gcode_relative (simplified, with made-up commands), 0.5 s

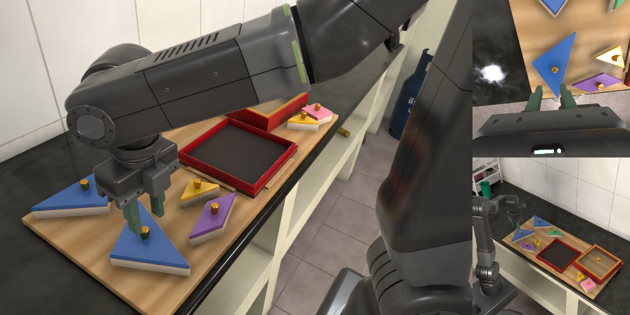R 437 151 124, -1 0 -100, 0 -100 0, 36. Base. Camera 131 382 521, 43 -67 -60, -81 -58 6

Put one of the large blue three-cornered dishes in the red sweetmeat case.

G91 G1 X24.3 Y-11.0 Z-32.1 A0.3 B0.1 C0.0 S35.5
